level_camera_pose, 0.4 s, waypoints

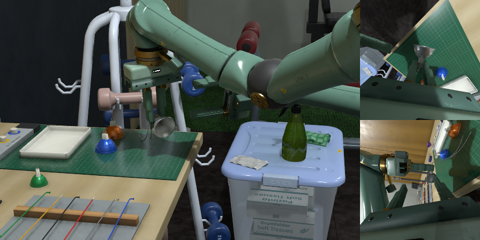R 31 336 1126, -95 3 -33, -9 93 35, 69. L -59 369 1127, 3 100 9, -90 7 -43, 16. Camera 454, -1 32 95, 100 2 0
R508584532405503467491593535069 L485592532503600509410507457016

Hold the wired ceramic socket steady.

R519572533405503468491593535069 L485601527511598481407504464000
